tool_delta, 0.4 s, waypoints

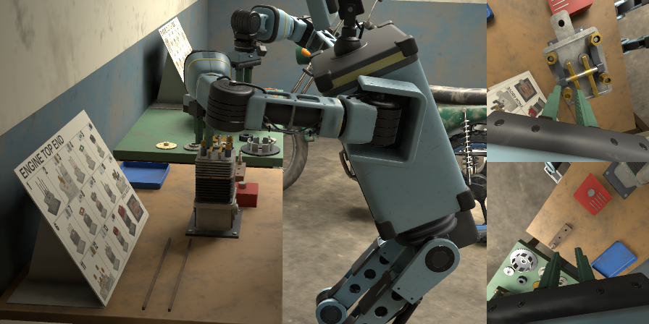R 14 444 2025, 0 100 0, -64 0 -77, 25. L -89 513 1680, 0 100 0, 78 0 -63, 25. Base. Camera 760, 1 32 95, 100 -3 0

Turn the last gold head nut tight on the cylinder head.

R500500500 L500500499500500393500
